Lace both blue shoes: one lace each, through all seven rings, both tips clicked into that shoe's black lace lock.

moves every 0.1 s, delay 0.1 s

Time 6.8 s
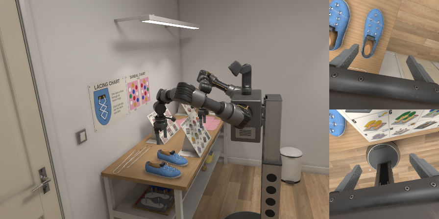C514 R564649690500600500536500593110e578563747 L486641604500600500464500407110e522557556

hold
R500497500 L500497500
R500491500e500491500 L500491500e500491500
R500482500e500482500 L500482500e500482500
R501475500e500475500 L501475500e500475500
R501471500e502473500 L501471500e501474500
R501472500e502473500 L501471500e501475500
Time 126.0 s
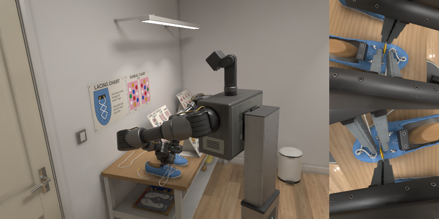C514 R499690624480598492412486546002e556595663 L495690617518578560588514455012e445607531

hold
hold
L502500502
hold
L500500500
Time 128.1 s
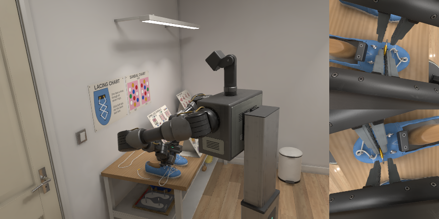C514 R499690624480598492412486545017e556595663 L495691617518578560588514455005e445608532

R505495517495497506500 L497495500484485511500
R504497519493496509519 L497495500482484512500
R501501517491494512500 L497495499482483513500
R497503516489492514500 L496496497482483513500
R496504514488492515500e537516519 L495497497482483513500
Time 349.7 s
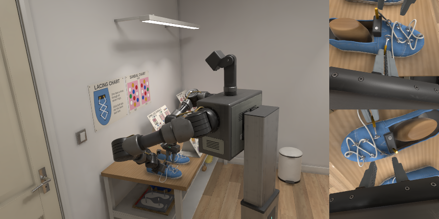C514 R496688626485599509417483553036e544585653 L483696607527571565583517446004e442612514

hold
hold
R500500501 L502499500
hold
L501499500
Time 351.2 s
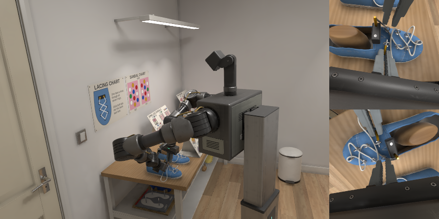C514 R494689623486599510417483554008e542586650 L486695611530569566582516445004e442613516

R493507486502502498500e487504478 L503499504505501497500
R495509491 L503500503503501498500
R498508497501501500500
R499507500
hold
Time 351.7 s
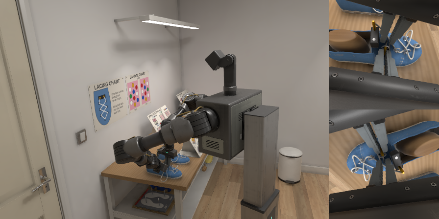C514 R492692618489599513418483555008e537589642 L487695612534564569582516445004e443616515

R500501500500500500492
hold
hold
hold
hold
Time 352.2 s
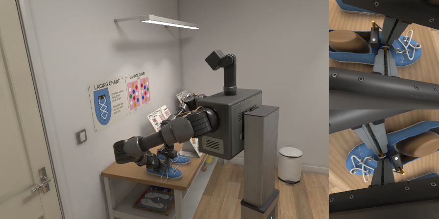C514 R491693618489599513418483555002e537589642 L487695612534564569582516445004e443616515

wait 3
R500500499 L500499499
hold
hold
R501500500 L500500500
hold
hold
L500500500500500500510
L500500500500500500505
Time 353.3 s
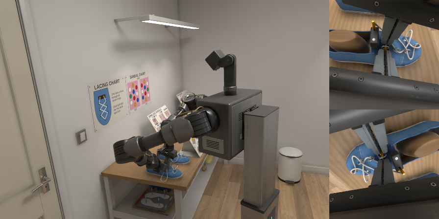C514 R491693618488598513418483555002e537589642 L487695612534564569582516445004e443615515

hold
hold
L499498498501500499500
R500499501501499499500e501503501 L498495495503500498500
R501499502503498498500e499503497 L497492492505501497500
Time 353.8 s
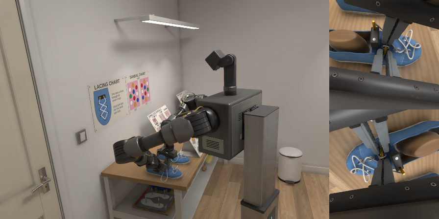C514 R492693618489599513418483555002e537589642 L487695612534563569582516445009e443615515

R503498504505497497500 L496489489506501496500
R504496506507497496500e497500493 L497488491505501497504
R504495507507497496500e496499492 L500489496503499498500
R504494507505497497500 L503490503500498499500
R504494507 L505491507498497500500
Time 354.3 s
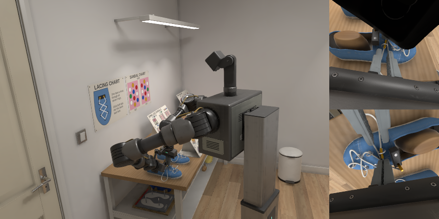C514 R493691620493598521415483550002e536590639 L485690608537556574583516446013e442616507

R504496506 L507494508497497501500
R504496505 L507494509497497502500
R504496505 L506494509497497501500
R504495505 L506495508497496501500
R504495506496499502500 L507495508497496501500
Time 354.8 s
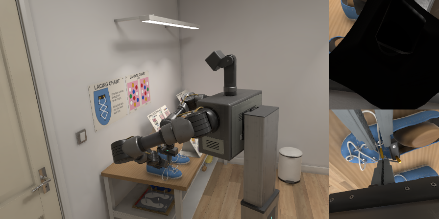C514 R495689623493597522414483549002e537588641 L488687612533560573585515449013e442614511

R504493506487497506500 L507494509497496502500
R505491505479495510500 L506494509496497502500
R505490505475494512500 L507494510496497501500
R504493503473493512500 L507496510496497501500
R500500501472493513500e553521547 L506498508497496501500
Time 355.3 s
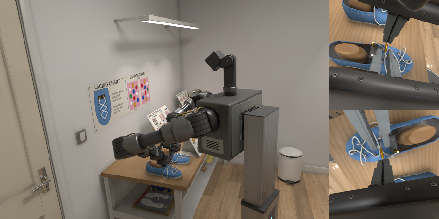C514 R497686625480598495413485547002e550587659 L491684616527565571588514454013e442612517

R498506499472493513500 L505501507498497501500
R497508499473493513500 L503507507
R497506500478494511500 L503509506
R498503500487497507500
L501501501500500500487
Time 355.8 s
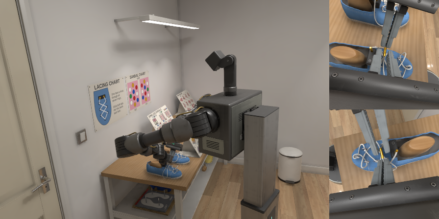C514 R496688625465582454411486543002e571600675 L494686620524567570589514456013e444613523

R500500498 L499500499
hold
hold
hold
hold
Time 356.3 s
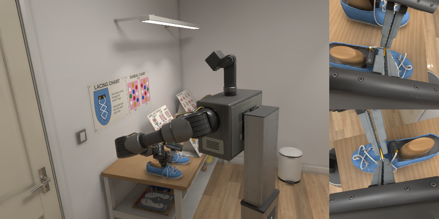C514 R496688625464581453411486544002e573602676 L493686620524567570589514456004e444613523

hold
hold
R500500500500500500515
hold
hold
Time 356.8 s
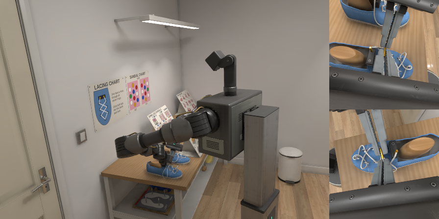C514 R496688625464580453411486544002e573602676 L493686620524567570589514456004e444613523

hold
hold
hold
R501499501 L500499499
R504495510500499500500 L499494498499501501500
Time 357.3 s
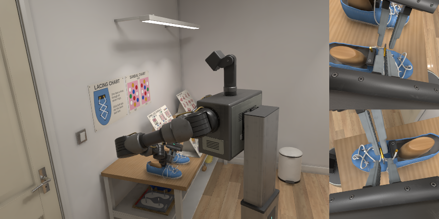C514 R496688625464580453411486544017e573602676 L493686620524567570589514456004e444613523

R504492518500498499500 L497488497499501502500
R487492517500493497500 L496483496498502502500
R467494509499488494500 L496483495498502502500e494478501
R452496501498485493500 L495484495498502502500e495479502
R450497498498486492500e428492438 L494486494498502502500
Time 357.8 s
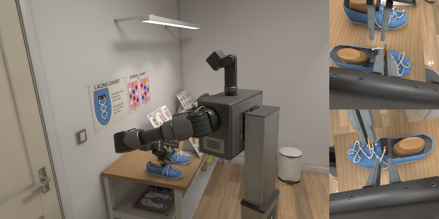C514 R492685631471581449407490536017e567598673 L493680619523569568588516454004e442607523

R455500493499489493500 L494481493497504504500
R464503487500492496500 L496474491496506506500
R477508486500495498500 L498466486491510512500
R490512491 L500460481486516518500
R497511497 L501456478483521523500
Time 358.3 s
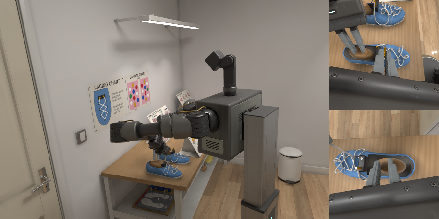C514 R472686627489582443402500519017e540601643 L490668613521577560580522444004e440594524

L500457476481522525500
L500463478482519523500e523428536
L499471482485515519500
L498482489490510512500
hold
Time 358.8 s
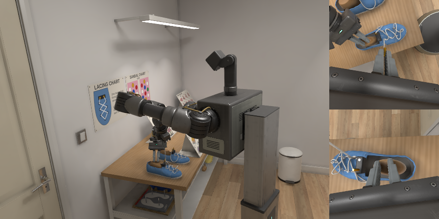C514 R471688626489582443402500519017e538604639 L489650603504594533549527417004e447560539

L499499499
hold
L500500500
hold
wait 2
R504492508 L498512495496505506500
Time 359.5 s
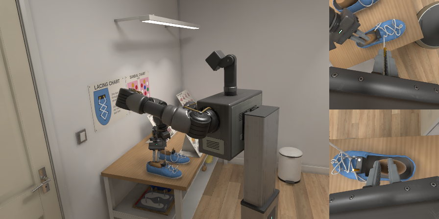C514 R471688626489582443402500519017e538604639 L489649602502595531546526415004e449556541

R509482516500501501519 L495525489492510512500
R517471521500503505500 L494535485488514516500
R525466521500505509500e547477569 L494537484487515518500
R534467519500507513500e568494577 L495538484486516519500
R544476517500508515500e584516572 L494539484486517520500
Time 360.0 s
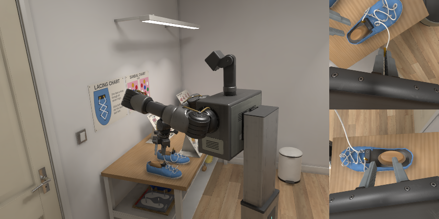C514 R478677634480581444403492524036e549594657 L486662596486598517524520405004e455560552

R551488515500509517500e596531561 L493537491486517520500
R552501515499510518500e596534545 L494529510488515517500
R547512514499509518500e587534528 L496519529491511513500
R535518510499507514500e564529514 L498510540494507508500
R520516505499504509500e538520504 L499502544497504504500
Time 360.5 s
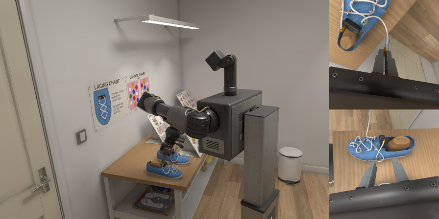C514 R501676641450571450414466538036e592606683 L484677600462592504497503400004e472570573

R507510501499502504500 L499499544499502502500
R502505499 L499501540499502502500
L500507528
L500511516
L500509506
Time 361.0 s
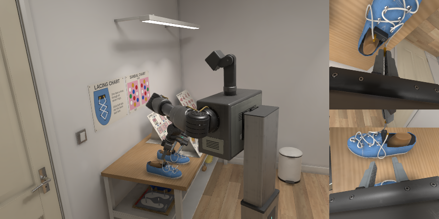C514 R505679641445568451417461540036e602611684 L484679618458591502493499400004e484574582

hold
hold
L500499499
hold
hold
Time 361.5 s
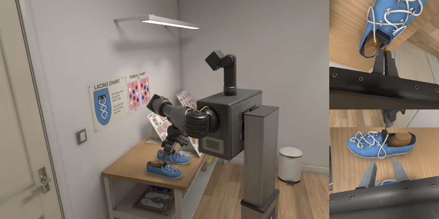C514 R505679641445568451417462540036e602611684 L484680619458591503493500400004e485576583

L500501499500500504500
L499502499501499506500
L499504499501500505500
L499504500
L500506500500500501500
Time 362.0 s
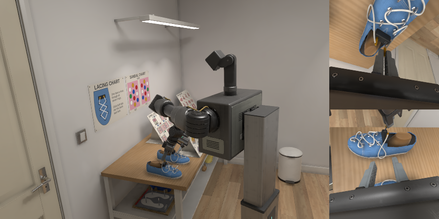C514 R505679641445568451417462540036e602611684 L484681619453588504493500400004e487577584

L500507500
L500508500
L501509500e498509499
L501509500e496511499
L501509500e495512497
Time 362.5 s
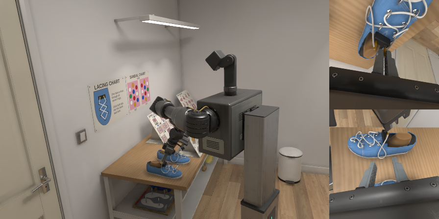C514 R505679641445568451417462540036e602611684 L483684619452588504493500400004e488580585

L501508500e495511497
L501508500e495512497
L500506500
hold
L500502500
